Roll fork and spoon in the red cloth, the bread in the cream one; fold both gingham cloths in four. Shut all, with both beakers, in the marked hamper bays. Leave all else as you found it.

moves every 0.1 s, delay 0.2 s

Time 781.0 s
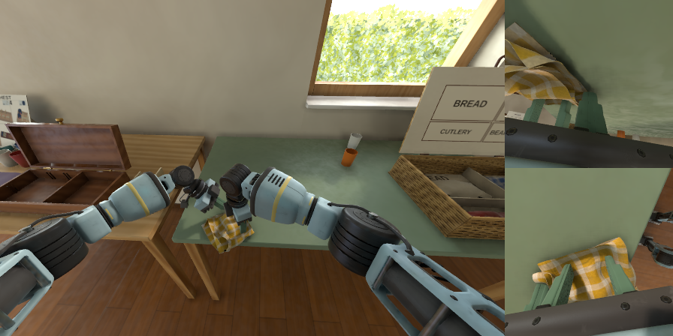C539 R489638340500600500540500409049e553580296 L480635355569573497504500600003e402585291 E503539

L480471497502502504500
L477470491503504507500
L475474485504506509500
L475475483505507510500
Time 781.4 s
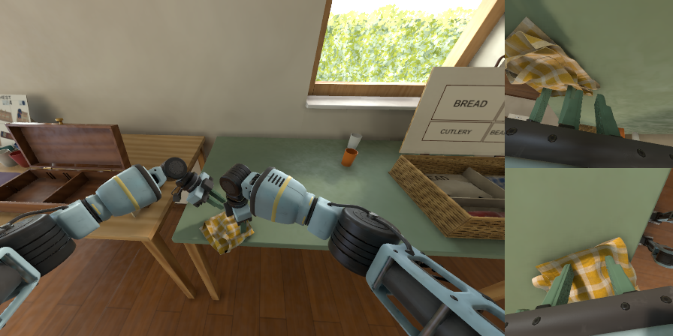C539 R489638340500600500541500409049e553580296 L475628355567575497505499600020e397580291 E503539

L474475483505508510500e479477492
L474474483504508510500
L475475482504507511500
L479478478505506510500
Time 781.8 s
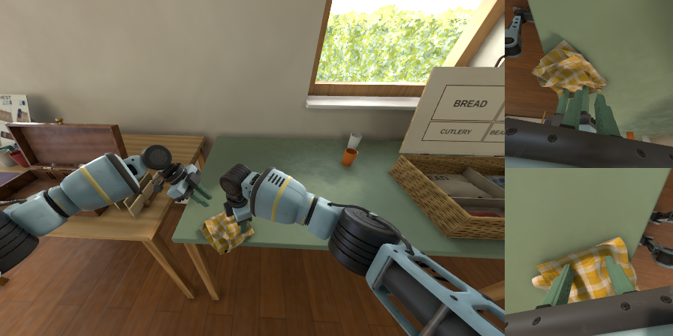C539 R489638340500600500540500409049e553580296 L463615348554584497516493598020e387571287 E503539

L484481473504506509500
L487482469504505508500
L489483466504505507500
L490484465504505507500
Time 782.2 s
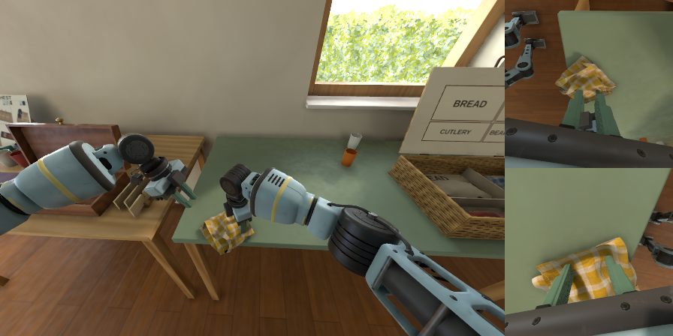C539 R489638340500600500540500409049e553580296 L454606338540591499526489596020e379564282 E503539

L490485465503505508500
L490485466503504508500
L490484466504504507500e489486486
L490484465504505507500e488486485
